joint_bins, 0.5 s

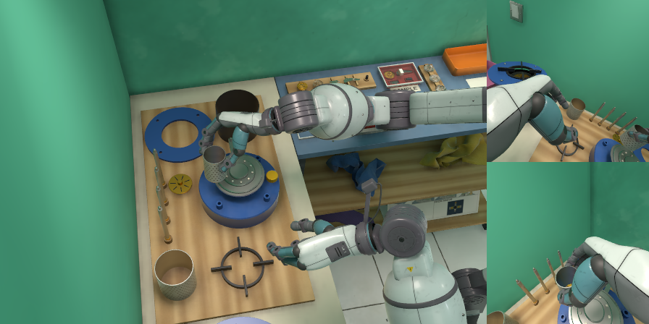R joints 66 34 -24 105 14 -85 93, 879 -279 1028, 53 36 -76, 57 -82 1, 51, tips 21 21 153, 30 92 155, 6 93 155. L joints 67 20 -39 126 7 -95 104, 734 -14 1079, 49 -59 -64, -77 -64 0, 31, tips 21 -23 153, 22 -94 155, 9 -55 93. Torso joints 441. Base. Camera 852 490 2049, -3 -59 -81, -100 7 -1

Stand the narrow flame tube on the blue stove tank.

105 149 143 154 152 137 116 79 128 128 128 128 128 128 128 128 128 129 128 128 128 128 128 128 67 128 128 128 128 128 128 128 128 128 127 128 128 128
